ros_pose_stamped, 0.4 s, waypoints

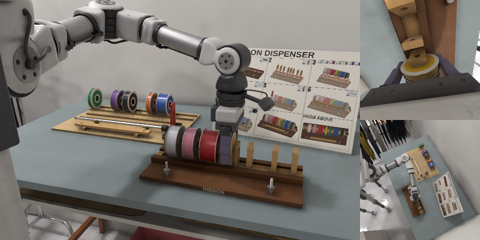R 592 -284 61, 0 0 -100, -99 -13 0, 83. Base. Camera -62 -500 383, 83 45 -33, 47 -88 -2
pose: {position: {x: 0.5917, y: -0.2843, z: 0.0608}, orientation: {x: 0.753, y: -0.658, z: 0.002, w: 0.001}}
gripper: {position: 0.0825}
base: {forward: 0.0000, left: 0.0000, turn_left: 0.000}

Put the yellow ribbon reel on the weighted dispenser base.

pose: {position: {x: 0.5917, y: -0.2843, z: 0.0608}, orientation: {x: 0.753, y: -0.658, z: -0.001, w: -0.003}}
gripper: {position: 0.1035}
base: {forward: -0.0005, left: 0.0000, turn_left: 0.000}
